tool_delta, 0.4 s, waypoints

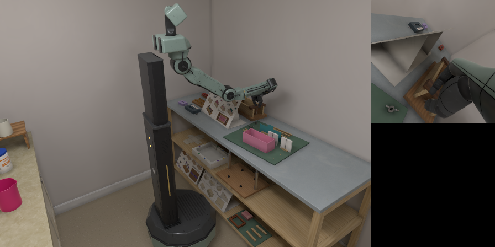R 531 915 2003, 14 97 18, -58 -7 81, 6, tips 19 38 149, 21 74 150, 8 53 90, -13 49 80. Base. Camera 1080, -2 47 88, 100 5 0

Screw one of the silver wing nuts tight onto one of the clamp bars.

R512482508500502500499t500500500i500500501m500500500r500500500 B500500500
